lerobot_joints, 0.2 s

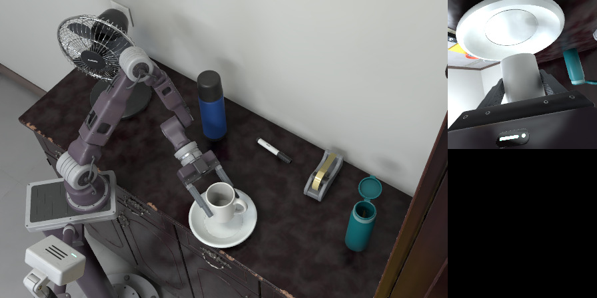R joints -34 43 -20 125 91 -51 -15, 483 -114 111, 42 -81 -42, 89 46 0, 78. Camera 454 -939 1556, 3 57 -82, 99 -15 -6
{"j1.pos": -34.4, "j2.pos": 43.3, "j3.pos": -20.5, "j4.pos": 124.9, "j5.pos": 91.3, "j6.pos": -50.8, "j7.pos": -14.8, "grip.pos": 71}

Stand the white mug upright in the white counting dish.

{"j1.pos": -34.5, "j2.pos": 46.7, "j3.pos": -19.8, "j4.pos": 124.5, "j5.pos": 91.2, "j6.pos": -50.5, "j7.pos": -11.4, "grip.pos": 62}
